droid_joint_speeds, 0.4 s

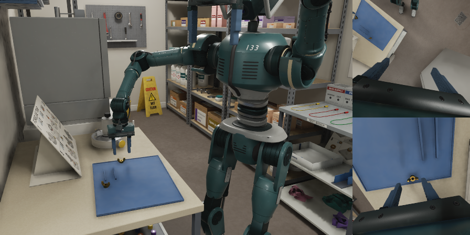R joints 76 65 -108 96 -101 59 -30, 415 -372 64, 1 0 -100, 91 -42 1, 52. L joints 139 18 -128 55 -43 104 -153, 520 190 564, 0 0 -100, 0 100 0, 110. Torso joints 493. Base. Camera 1070 621 594, -67 -67 -31, -71 71 0

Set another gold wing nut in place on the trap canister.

[-0.03, -0.03, 0.00, -0.04, -0.01, -0.03, 0.00, 0.53, 0.00, 0.00, 0.00, 0.00, 0.00, 0.00, 0.00, 0.00, 0.000, 0.000, 0.000, 0.000]
